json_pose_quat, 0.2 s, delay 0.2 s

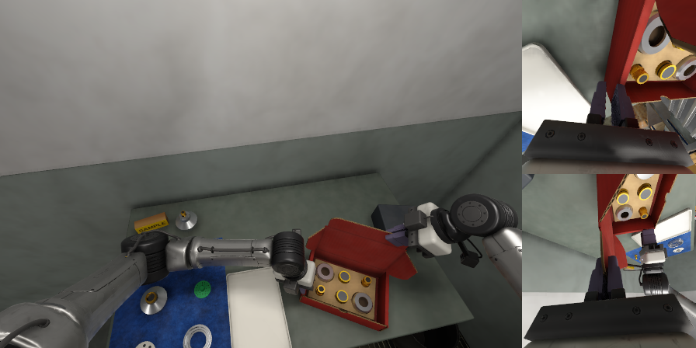R 619 -40 239, -13 49 -86, -95 -30 -3, 3. L 452 93 68, 8 -25 -96, 30 -92 27, 12. Base. Camera 222 47 767, 52 40 -76, 61 -79 0
{"right": {"position": [0.619, -0.040, 0.239], "rotation": [0.166, -0.781, 0.567, 0.202], "gripper": 0.003}, "left": {"position": [0.452, 0.093, 0.068], "rotation": [0.133, 0.979, 0.154, 0.021], "gripper": 0.012}, "base": [0.000, 0.000, 0.000]}

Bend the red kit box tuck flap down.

{"right": {"position": [0.616, -0.042, 0.239], "rotation": [0.183, -0.785, 0.561, 0.188], "gripper": 0.000}, "left": {"position": [0.452, 0.093, 0.065], "rotation": [0.129, 0.979, 0.154, 0.020]}}
